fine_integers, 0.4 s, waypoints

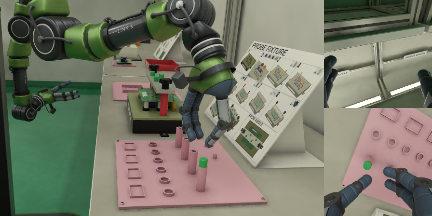R 494 -561 106, -2 3 -100, -51 86 4, 19, tips 0 -19 146, 12 17 147, -12 18 147. L 148 364 -28, 91 27 31, -32 94 14, 126, tips 0 75 145, 12 -74 147, -12 -74 147. Base. Camera 312 -1118 325, 17 95 -28, 99 -16 6
49400,-56050,10564,8330,-30130,-613,1902,0,-1877,14608,1152,1705,14660,-1151,1764,14698,14826,36412,-2787,-926,12655,3738,12610,0,7513,14546,1152,-7404,14656,-1151,-7404,14655,0,0,0

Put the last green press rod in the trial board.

49817,-58545,9964,8243,-30164,-493,1994,0,-1944,14610,1151,1672,14663,-1151,1773,14693,14826,36412,-2787,-936,12655,3736,12610,0,7519,14543,1152,-7410,14652,-1151,-7410,14652,13,-40,-8
